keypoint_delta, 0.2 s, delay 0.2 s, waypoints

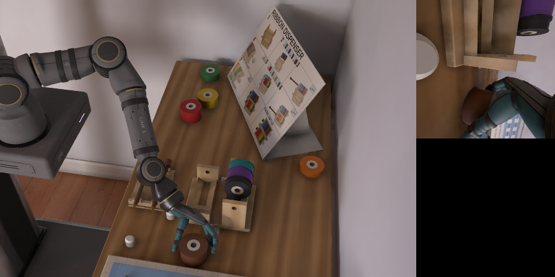R -34 1015 644, 0 71 -71, 100 0 -1, 81, tips 13 -9 104, 18 88 105, 4 88 106. Base. Camera 1024, 0 70 71, 100 0 0

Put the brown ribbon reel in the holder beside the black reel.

R500499500530501499470501500t500515501i500484501m499486500 B500500500
